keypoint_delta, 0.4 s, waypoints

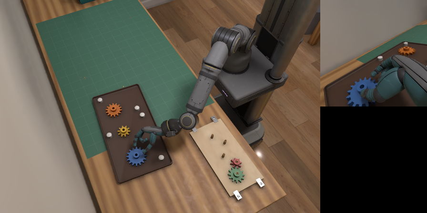R -87 963 457, -51 57 -64, -78 0 62, 21, tips 13 16 105, 13 62 105, 5 36 62. Base. Camera 1010, -1 83 56, 100 1 0

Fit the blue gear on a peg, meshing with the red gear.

R488521483503498497496498502t500500500i500500500m500500500 B500500500
